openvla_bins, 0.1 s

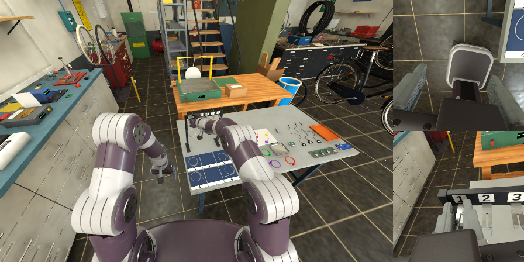R -35 -80 853, -46 -27 85, 88 -24 40, 16. L -173 254 725, 0 73 69, 100 -2 2, 94. Base. Camera 854, 0 -73 -69

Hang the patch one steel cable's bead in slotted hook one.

132 131 123 126 128 128 44 128 128 128 128 128 128 255 128 128 128
